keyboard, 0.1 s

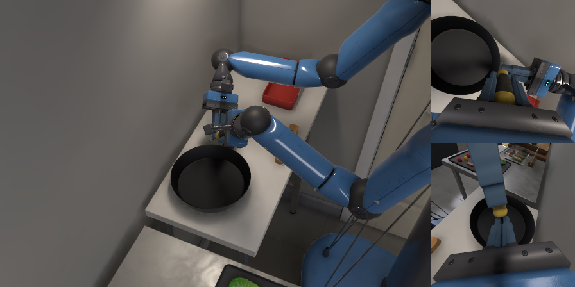R -15 1131 983, -9 56 -82, -94 -32 -11, 5. L 3 1087 948, -34 79 52, 7 -53 85, 30. Camera 1279, -1 77 64, 100 2 0

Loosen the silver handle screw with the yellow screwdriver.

R> z25 L> x10
